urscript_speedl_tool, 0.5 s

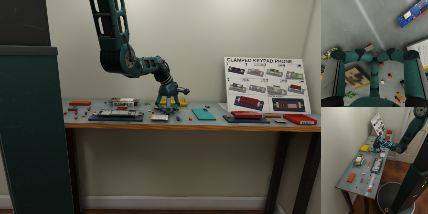R 42 298 924, 0 100 0, -85 0 -52, 9, tips 0 -13 136, 13 7 136, -8 5 133. Base. Camera 296, 1 28 96, 100 -3 0

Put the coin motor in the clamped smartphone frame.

speedl(in_tool([-0.001, 0.002, -0.042, 0.00, 0.00, 0.15]), a=5)
rq_move(255)
set_thumb([0.000, 0.000, 0.000])
set_index([0.000, 0.000, 0.000])
set_middle([0.000, 0.000, 0.000])
set_base([0.000, 0.000, 0.000])
